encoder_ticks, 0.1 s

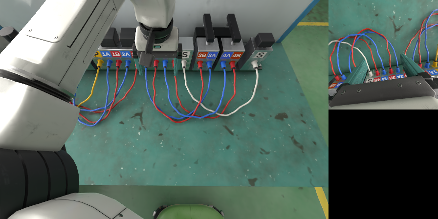R joints -73 82 84 93 -82 -97 -18, 774 212 206, 0 0 -100, 0 100 0, 94. Torso joints 586. Base. Head 0 67. Camera 500 195 542, 39 0 -92, 0 -100 0
1215,2981,3001,3103,1114,948,1839,94,586,0,0,2048,2047,2811

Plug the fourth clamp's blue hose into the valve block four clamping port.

done
